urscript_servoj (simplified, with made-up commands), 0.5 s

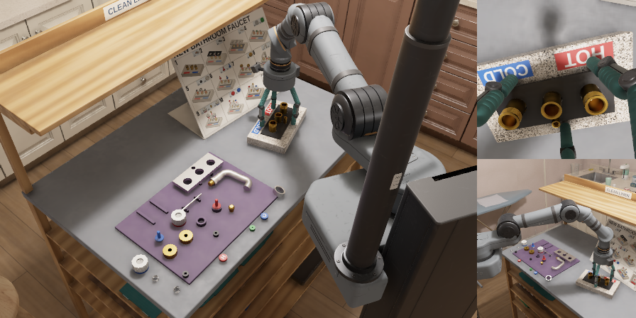R joints -12 15 71 65 -13 52 87, 680 17 43, -1 0 -100, 98 -22 -1, 104. Torso joints 886. Base. Camera -472 540 1072, 68 -23 -70, -32 -95 0
servoj([-0.2181, 0.2562, 1.2437, 1.1343, -0.2331, 0.8994, 1.5106])
rq_move(48)
set_torso([0.886])
set_base([0.000, 0.000, 0.0000])

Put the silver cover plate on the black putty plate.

servoj([-0.2386, 0.2227, 1.0640, 1.3052, -0.2361, 0.9061, 1.2613])
